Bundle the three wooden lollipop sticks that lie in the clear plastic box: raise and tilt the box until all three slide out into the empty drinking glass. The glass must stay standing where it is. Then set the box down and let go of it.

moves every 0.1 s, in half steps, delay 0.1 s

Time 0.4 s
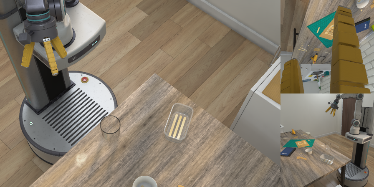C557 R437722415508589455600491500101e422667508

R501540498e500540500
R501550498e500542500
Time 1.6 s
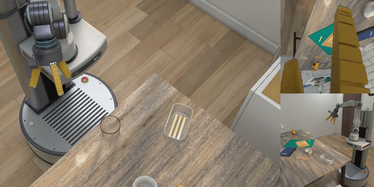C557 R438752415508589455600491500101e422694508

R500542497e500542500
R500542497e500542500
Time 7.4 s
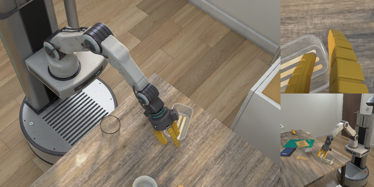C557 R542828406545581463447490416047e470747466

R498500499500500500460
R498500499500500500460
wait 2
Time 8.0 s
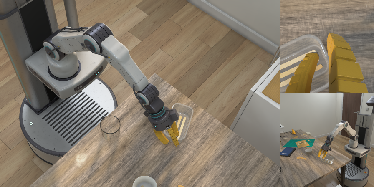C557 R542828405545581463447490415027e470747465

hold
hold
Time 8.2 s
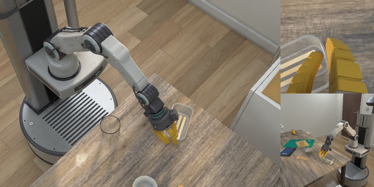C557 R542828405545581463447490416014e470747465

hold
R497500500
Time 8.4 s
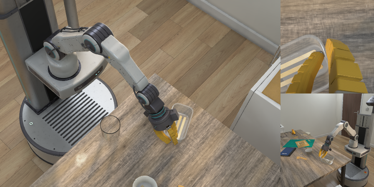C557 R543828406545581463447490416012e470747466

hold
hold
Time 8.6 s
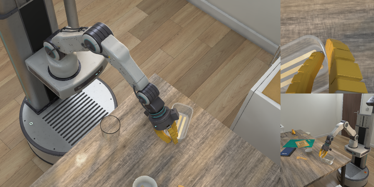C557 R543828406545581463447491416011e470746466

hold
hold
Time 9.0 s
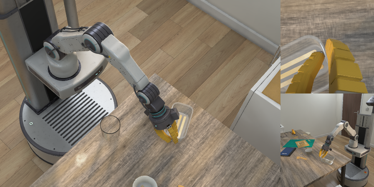C557 R543827407545581463447491416011e470746466

R496474505497496500500
R495456509
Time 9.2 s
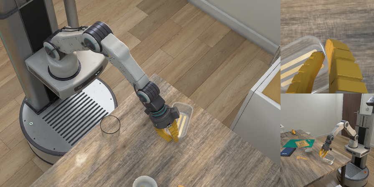C557 R543824408545581464448491415009e469745467

R489430509496492505500
R482410509495486509500
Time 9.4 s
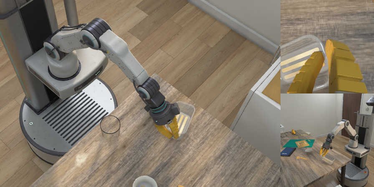C557 R543818409545582464450489414006e467742469

R471398507490472521500
R461398503487458531500
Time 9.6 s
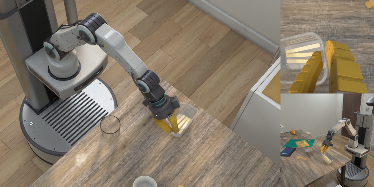C557 R539805410542584466464481409006e464739472

R451406503486448535500
R445418503486444538500
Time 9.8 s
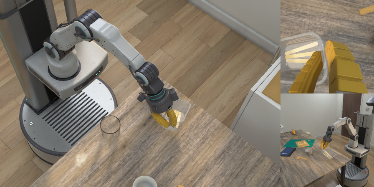C557 R534795411537588469485472405005e461737473

R441430505487442536500
R438436505490440536500
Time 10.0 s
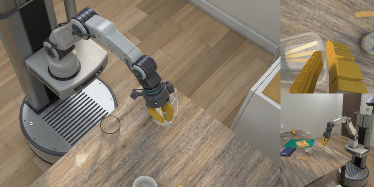C557 R527788412531591472510468406005e459735473

R432442505493440536500
R426444503494438535500
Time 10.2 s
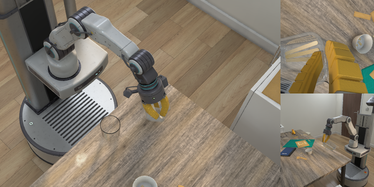C557 R522784412527593475528468410005e457735472

R416446502498438533500
R405448498500442531500
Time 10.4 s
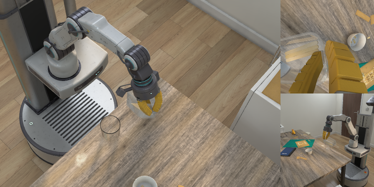C557 R514778413521596479552471419005e455734472

R397454488503458524500
R396462474503478515500
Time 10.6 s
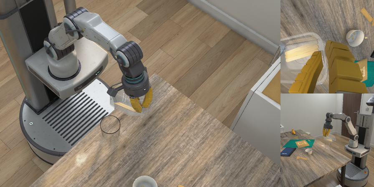C557 R501772411514597483568478430005e452733470

R408474451493498502500
R426488432482512490500
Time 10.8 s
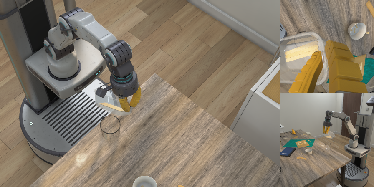C557 R494769408514597481569477431005e448732470

R447498423473518482500
R462504421469516481500
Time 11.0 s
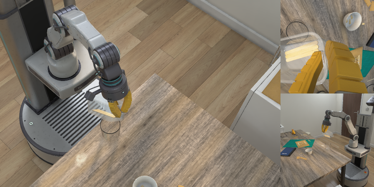C557 R489769400518594471562466429005e443729472

R474508420469514481500
R481512421467512483500
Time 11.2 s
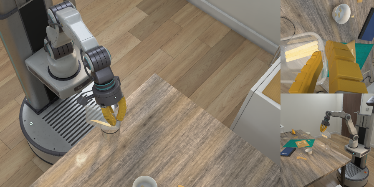C557 R486770392523589460556455431005e440728473

R487512429470508485500
R491510443478506489500
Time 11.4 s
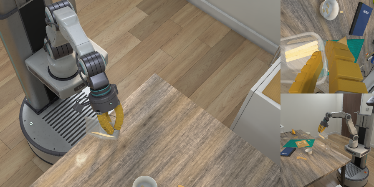C557 R485771385526583450551444435005e439727474

R495506459485504493500
R496504473491504495500
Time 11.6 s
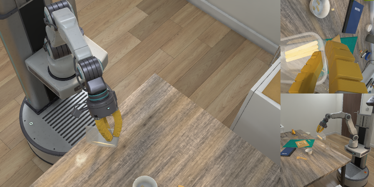C557 R485772380527579445549439437005e438728473

R498502487
R498502496498500499500
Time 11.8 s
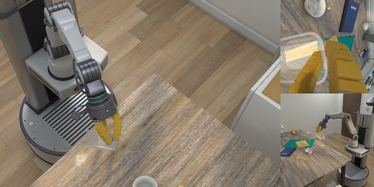C557 R484772379528578443547438438005e438728473

hold
hold
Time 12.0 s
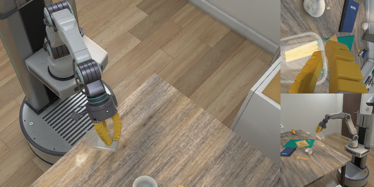C557 R484772379528577443548437438005e438728473

R503498503497498500500
R505496507493494502500
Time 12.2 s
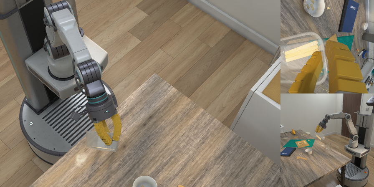C557 R485772379528577443548437439005e438727474

R508492515487488502500
R510490522482484503500
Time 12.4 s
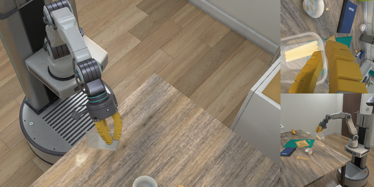C557 R486772380530575440551435444005e437726476

R510490525477484502500
R510490525475484502500
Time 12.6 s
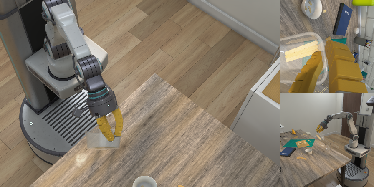C557 R487770383534568435555430455005e435724480

R509490526473484501500
R507492529473486501500
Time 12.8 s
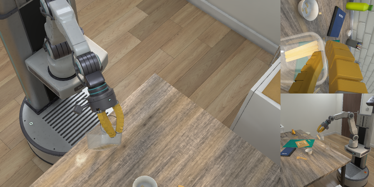C557 R488769386538561431558426466005e433723485

R503492534473486498500
R500492540473488498500
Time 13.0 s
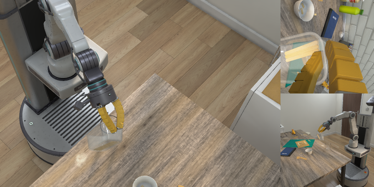C557 R488769390542553427559422477005e431722490

R498494543471488497500
R496496541471490497500
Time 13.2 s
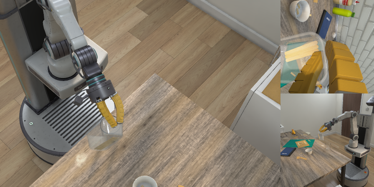C557 R488768394545547424558420485005e428721495

R495498540471490497500
R495498540471492497500
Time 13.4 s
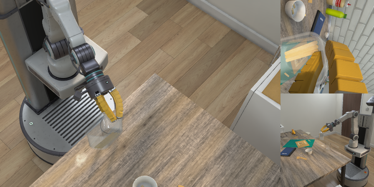C557 R487768399549536420558418498005e426720499

R493502542471492494500
R492504540471494494500
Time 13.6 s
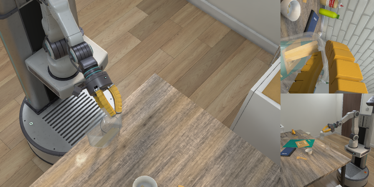C557 R486768403551528419556417506005e424720502

R492506538471494494500
R493506533474496494500
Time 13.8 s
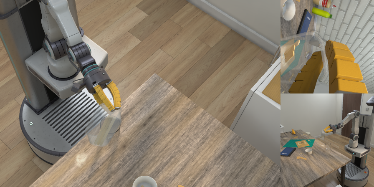C557 R485768407553518417554417516005e423720504

R495506525480496496500
R495504515487498497500
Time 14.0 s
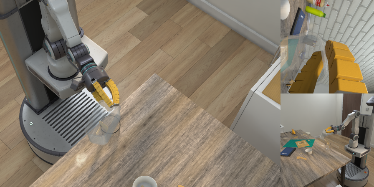C557 R484769410554511417552418524005e423720503

R498502506
hold
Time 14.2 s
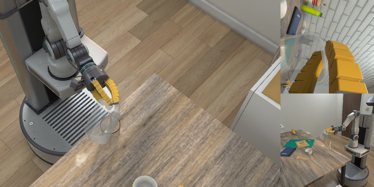C557 R484769411555508417551418526005e424720503

R501500498500500500500
hold
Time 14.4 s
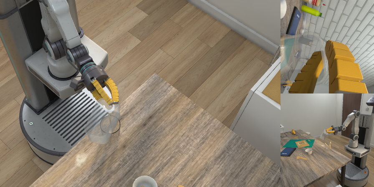C557 R484769411555508417551418526005e424720503

hold
hold
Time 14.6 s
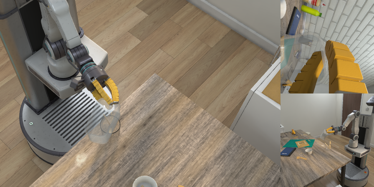C557 R484769411555508417551418526005e424720503

hold
hold
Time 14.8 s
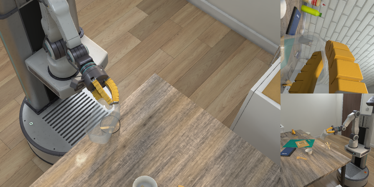C557 R484769411555508417551418526005e424720503

hold
R504494495504500495500
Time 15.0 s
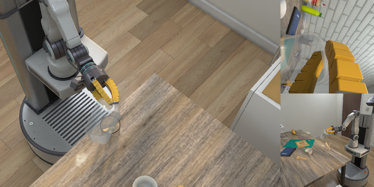C557 R484769411555508417551418526005e424720503

R511486493512500492500
R522470490526500485500
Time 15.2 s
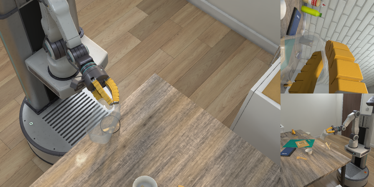C557 R485768411555510417549416523005e423720504

R532458488538500477500
R547446485551502468500
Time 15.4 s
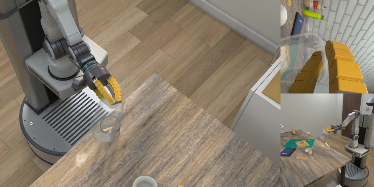C557 R488764409556516419542410511005e422720506

R561442481564506462500
R572444480569510462500
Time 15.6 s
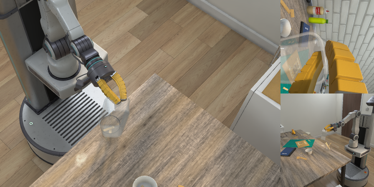C557 R495757407557527422529405488005e422720505

R578452482572514462500
R584466485574520463500
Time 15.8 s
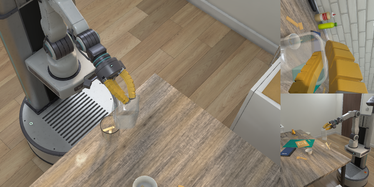C557 R503752406558539428514409462005e426720501

R590482487573524467500
R596504492573528470500
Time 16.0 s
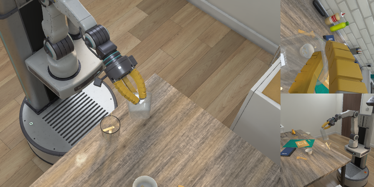C557 R514750404557554437496426433005e433721493

R598528499572534474500
R596558508568536479500
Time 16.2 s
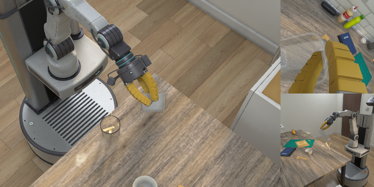C557 R522753404555562444484442420005e442725485

R589582516560536482500
R575602519549530489500
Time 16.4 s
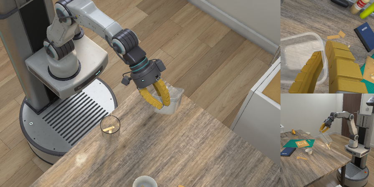C557 R532761405552571452470463412005e451729479

R560612522538526493500
R546620520529522496500
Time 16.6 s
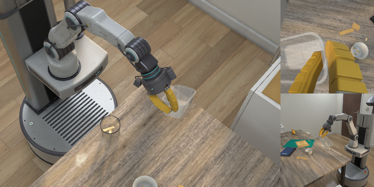C557 R539777408549577459459479411005e457733476

R533624520523516498500
R524626515517512499500
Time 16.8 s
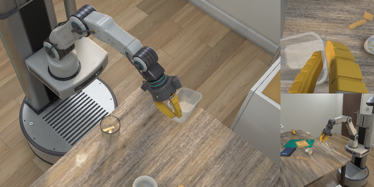C557 R542787409547579462455484412005e461736474

R515626510511510499500
R507618504507508498500
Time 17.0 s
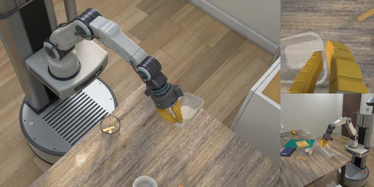C557 R544804410546581464451489414005e464738472

R500608497
R495588493500502500500
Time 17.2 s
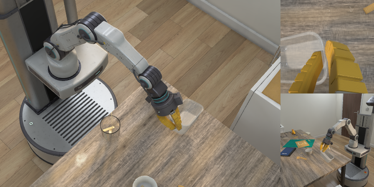C557 R544815409546581464450490414005e466741471

R493570489500502500500
R493550486502502501500
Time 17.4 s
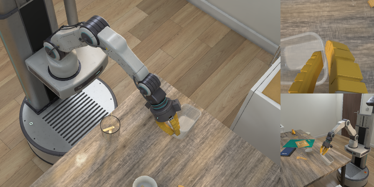C557 R544821409546581463448491415006e468743469

R489544482500500503500
R484536479497500503500
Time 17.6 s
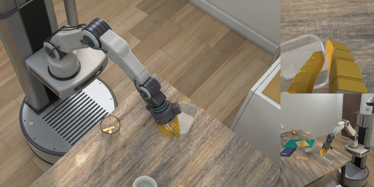C557 R544824408546581464447492415008e470745468

R483528480
R484518481497498503500
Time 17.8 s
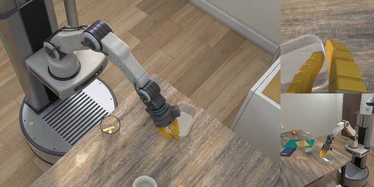C557 R544827407546581463446492416010e470746467

R486512483
hold
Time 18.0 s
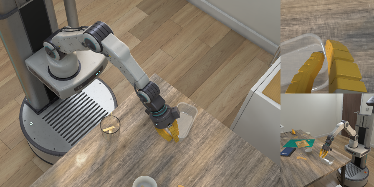C557 R544827407545581463446492416010e470746466

R489506488
hold
